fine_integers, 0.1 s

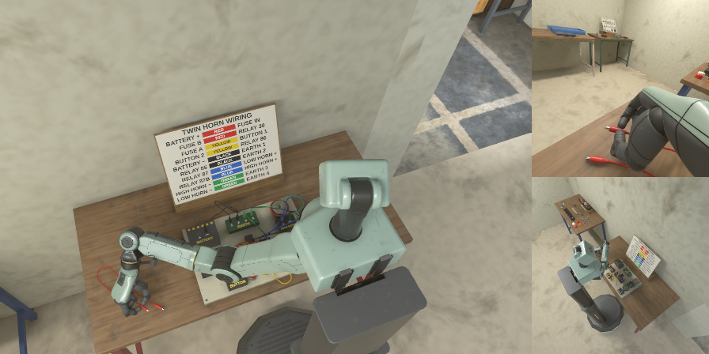R 277 530 54, -37 -22 -90, -52 85 0, 0, tips 23 42 129, 25 65 131, 8 53 79, -14 51 70. Base. Camera -294 327 1574, 51 -22 -83, -35 -93 3
27718,52967,5410,7331,-26047,1616,0,2275,4172,12874,2508,6509,13077,829,5334,7879,-1362,5061,7042,0,0,0

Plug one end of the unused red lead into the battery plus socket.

28590,52642,7654,6075,-26856,1103,35,2275,4872,12574,2608,5909,12777,827,5328,7680,-1363,5158,6822,8,0,1
